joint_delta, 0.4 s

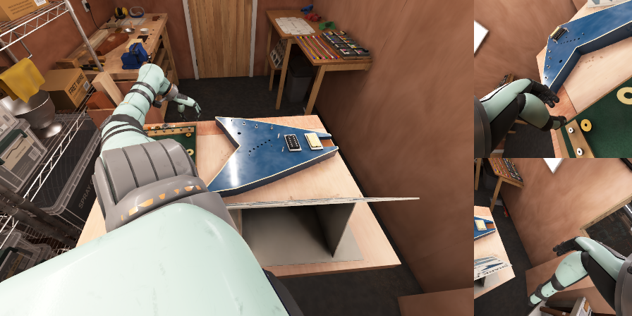R joints 147 42 -86 88 -103 109 -138, 340 38 574, 0 0 -100, 100 0 0, 81, tips 13 -10 103, 18 89 104, 3 90 105. L joints -16 63 42 50 121 -98 -46, 194 736 93, 0 -1 -100, -96 27 0, 27, tips 12 -20 104, 20 -59 105, 5 -59 105. Torso joints 434. Base. Head 60 49. Camera 30 72 604, 33 57 -75, 87 -50 0

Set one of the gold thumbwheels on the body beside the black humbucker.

R500501500501500500500500 L556508493360474498396501t500500500i500500500m500500500 B500500500 E499499
